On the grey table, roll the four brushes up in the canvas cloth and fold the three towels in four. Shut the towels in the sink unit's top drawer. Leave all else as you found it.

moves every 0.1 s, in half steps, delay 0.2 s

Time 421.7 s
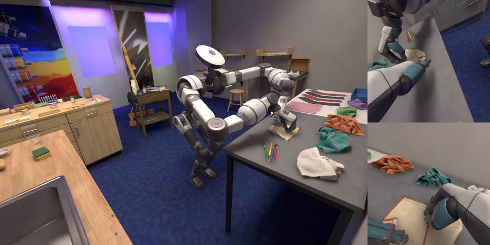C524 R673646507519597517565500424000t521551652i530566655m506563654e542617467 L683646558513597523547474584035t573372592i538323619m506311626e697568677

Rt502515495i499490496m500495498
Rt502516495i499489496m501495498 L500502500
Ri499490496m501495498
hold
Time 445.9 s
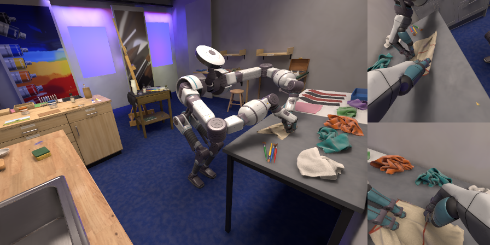C524 R674647506520597516565500424000t520554653i531565655m506561654e543616467 L698646555513597522547474584035t573372592i538323619m506310625e698569674

L482500531
L484502531
L484502533
L484502533e486500531
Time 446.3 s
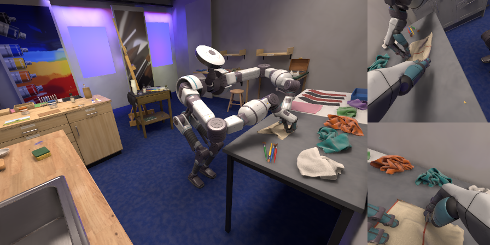C524 R674647506520597516565500424000t520554653i531565655m506561654e543616467 L694646562513597522547474584035t573372592i538323619m506310626e696571682

L484502533
L484500531
L486502531
L486502533
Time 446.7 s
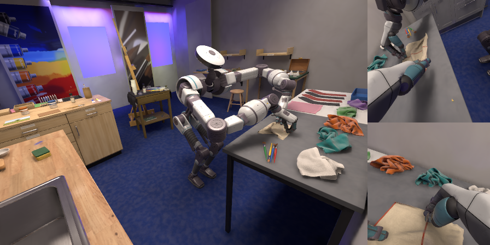C524 R674647506520597517565500424000t520554653i531565655m506561654e543617467 L691646568513597522547474584035t573372592i538323619m506310625e694571687

L486502533
L484502533
L484502533
L484502533
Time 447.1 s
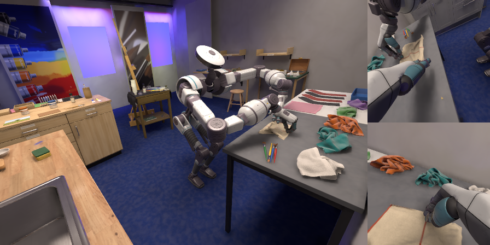C524 R674647506520597517565500424000t520554653i531565655m506561654e543617467 L688646575513597522547474584035t573372592i538323619m506310625e691574695

L484502531
L484502531
L484502533
L484500529
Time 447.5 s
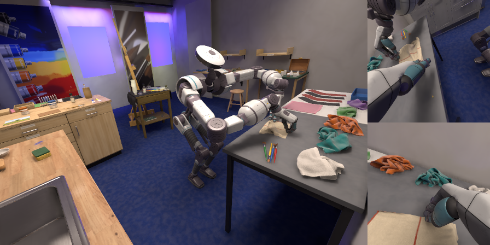C524 R674647506520597517565500424000t520554653i531565655m506561654e543617467 L684647582513597522547475585035t573372592i538323619m505310625e687576702

L486500525
L491502517
L495502514
L497502508
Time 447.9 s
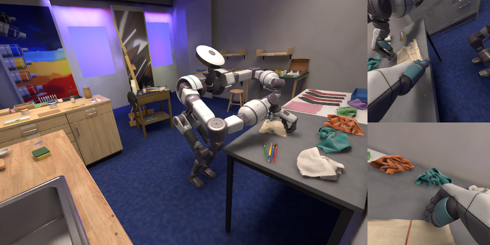C524 R674647506520597516565500424000t520554653i531565655m506561654e543617467 L681646588513597522547475584035t573372592i538323619m506310625e684579708

hold
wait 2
Rt501499500i499499499m500502500
Rt501498500i499500500m500503501
hold
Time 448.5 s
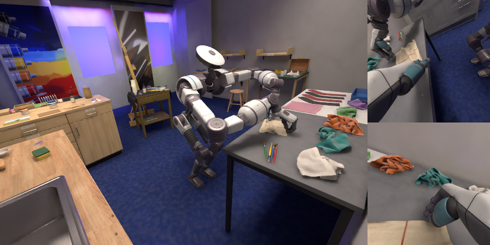C524 R674647506520597516565500424000t520554653i531565655m506561654e543617467 L680647590513597522547475585035t573372592i538323619m505310625e683579710

Rt501501499
Ri500498499m500502500
Rt501502499
Ri500498499m500501500
R500502500m500501501 L500498500
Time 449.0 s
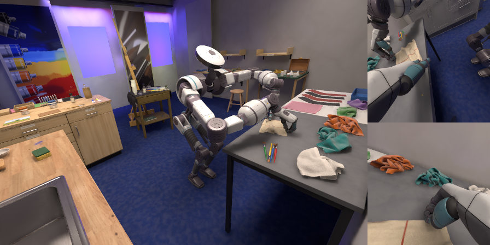C524 R674647507519597517565500424000t521552652i530566655m506563653e543617467 L680647590513597522547475585035t573372592i538323619m505310625e682579710

R500500498 L500490500
R500494498 L502480498
R500486498 L504470498
R498480496 L513468491
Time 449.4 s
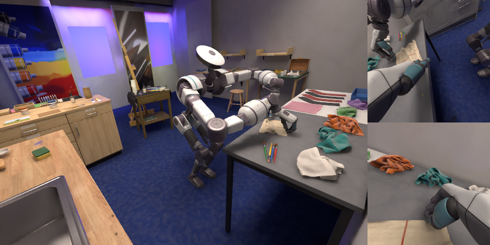C524 R674647506519597517565500424000t521552652i530566655m506563653e543617467 L680645590513597522547474584035t573372592i538323619m506310626e682579710

R494478494 L527476484
R489484491 L540488477
R481492491 L546496473e520482469
R477498490 L548500471e518482467
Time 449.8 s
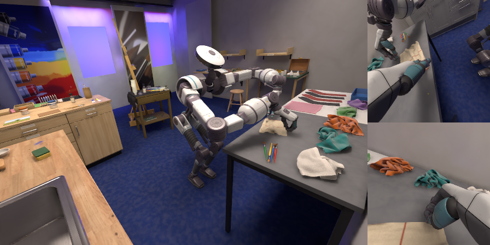C524 R673643505519597517565500424000t521552652i530566655m506563654e543615467 L684640588513597522547474584035t573372592i538323619m506310626e684578708

R475500490 L548500471e519484465
R478508492t500502499 L544506473e516490467
R486514495 L542510473e514490469
R492520497 L532520480e510496475
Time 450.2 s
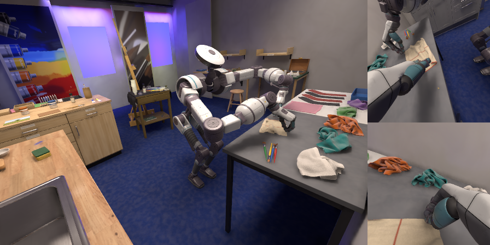C524 R668643503520597517565500424000t520552652i530566655m506563654e537615465 L695640581513597523547474584035t573372592i538323619m506310626e688574700

R498520498 L517530489e507502486
R500516500i500499500 L504530496e502504494
R500510500t501502500i500498500m500496500 L502524500e502502498
Rt501509498i500494498m500494499 L500514500
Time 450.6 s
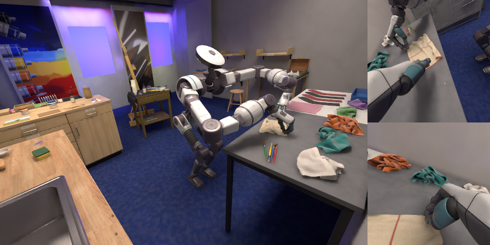C524 R667646503519597517565500424000t520552652i530566655m506563654e535617465 L699644578513597523547474584035t573372592i538323619m506310626e690574696

Rt502515495i499490496m500493498
R500506500t502516494i499490495
Ri499490496
Rt503515495
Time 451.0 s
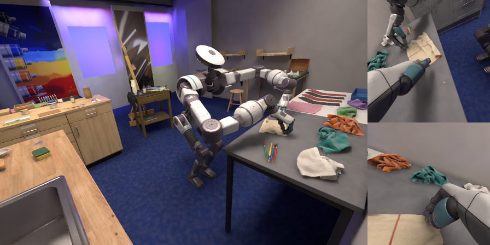C524 R667647503519597517565500424000t520553652i530565654m505561654e535617465 L699647578513597522547475585035t573372592i538323619m506310625e690574696

Rt503515495i499489496
R500506498 L502502494
R498506494 L505502488
R499506486 L509502481
R497504480 L512502473
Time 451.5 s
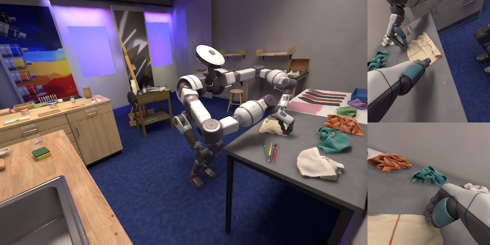C524 R667647503519597517565500424000t520554652i530565655m505560654e535617465 L700647578513597522547475585035t573372592i538323619m507310625e690574696

R498504474m501496498 L515502465
R498504472 L517502459
R498504472e486492493 L519502459
R498504472 L519502459e513486455
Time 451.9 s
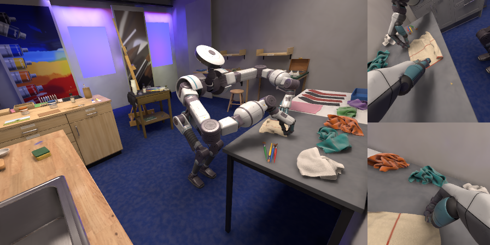C524 R667647499519597517565500424000t520554652i530565655m506560654e534617465 L702647572513597522548475584035t573372592i538323619m507310625e693573691

R498504470 L517502459e513482455
R498504470 L517502459
R498504472 L517502459
R498504472 L519502459
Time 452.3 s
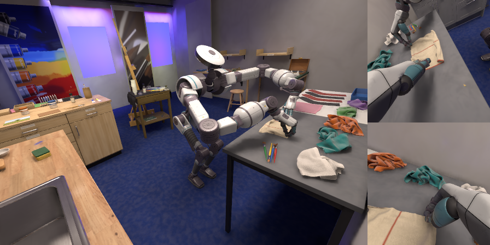C524 R666647494519597517565500424000t520554652i530565655m506560653e531615463 L706647563513597522548475584035t573372592i538323619m507310625e696570682

R498504472 L519502459
R498504470 L517502459
R498504470 L517502459
R498504472 L517502459e511490455
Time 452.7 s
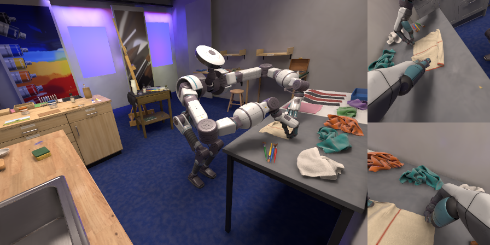C524 R666647488519597517565501424000t520554652i530565655m506560654e529615463 L709647555512597522548475584035t573372592i538323619m507310625e698569673

R498504472 L519502459e507488454
R500504472 L517502461
R500504474 L515504465
R498504478 L514504471
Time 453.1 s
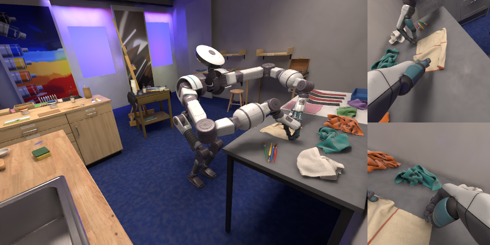C524 R665647483519597517565501424000t520554652i530565655m506560653e527614462 L713647547513597522547475584035t573372592i538323619m507310625e700568664

R497504484 L510502479
R499504488t501504499i500496499m500503500 L507502486
Rt501501500i500499500m500504501 L505502492
Rt500499500i500500499m499504501 L502502496
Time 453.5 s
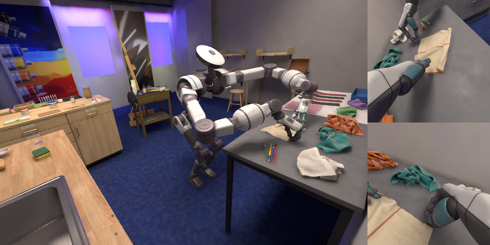C524 R665647479519597517565501424000t520553653i530565655m506560653e525614462 L715647541513597522548475584035t573372592i538323619m507310625e701568658

Ri500499499
hold
Rt501501499i500498499
Rt501502499i500497499m500502501
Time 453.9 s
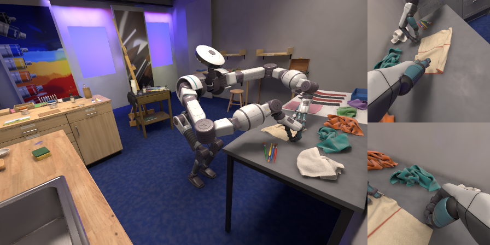C524 R665647479519597517565501424000t521553652i531566655m505562653e525614462 L715647541513597522547475584035t573372592i538323619m507310625e701568657

R500498500
R498490502
R496476506e498484494
R491460509e499476492
R487460515498492502500
R487474519496482504500t500501500i499498500m501500500
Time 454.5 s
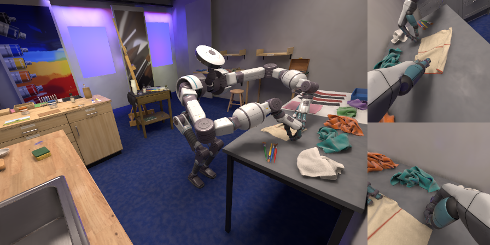C524 R664643480519597517565500424000t521553652i531566655m505563654e525612461 L715647541513597522548475584035t573372592i538323619m507310625e701568657

R486490521495474508500
R486494521495472508500i500498499
R486494521495472508500i500498499
R486494521495472508500
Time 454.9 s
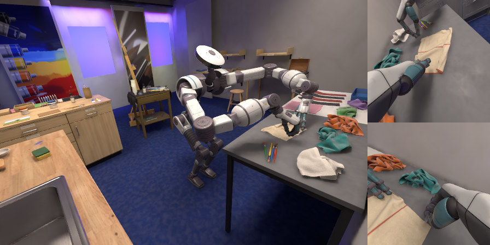C524 R661639483514598517575501433000t520552652i530566655m506563654e524609460 L715647541513597522547475584035t573372592i538323619m507310625e701568657

R488494521497472508500
R488496521497472508500
R488496523495472508500e502480496
R488496523495472508500
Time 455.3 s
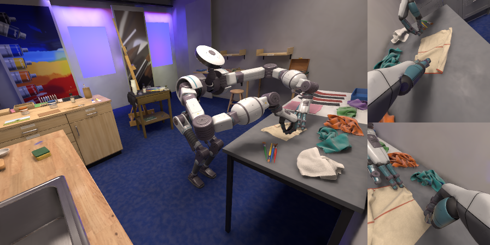C524 R658637488505599516586503450000t520552652i531566655m506563654e523607459 L715647541513597522547475584035t573372592i538323619m507310625e701568657

R488494525495472508500
R488498525495472510500
R490498525495470510500
R490498525497472508500 L502504500
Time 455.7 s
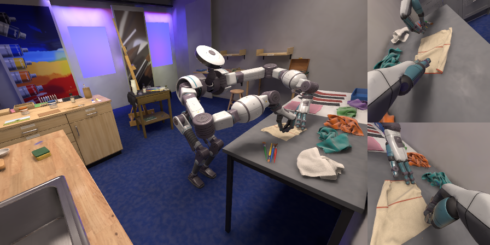C524 R655637494495599511595508471000t520552652i531566655m506563654e524603458 L715647541513597522547475584035t573372592i538323619m507310625e701568657

R490498527497472508500
R490498527495472508500
R490500527495472508500
R490500527495472508500
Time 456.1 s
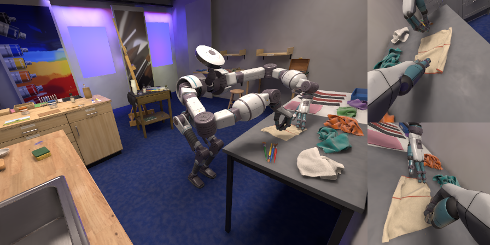C524 R652636499488599507599513491000t520552652i531566655m506563654e526601459 L715647541513597521548475584035t573372592i538323619m507309624e701568657

R490500529495472508500e516486501
R492500529495472508500
R492500529495472508500
R490500531497472510500
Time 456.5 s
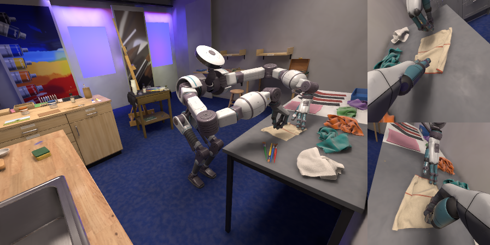C524 R650636504482598501598517508000t520552652i531566655m506563654e529600459 L715647541513597521548475584035t573372592i538323619m507310624e701568657

R490500529497474508500
R492500525498478506500
R495502520498482506500
R497500514498486506500
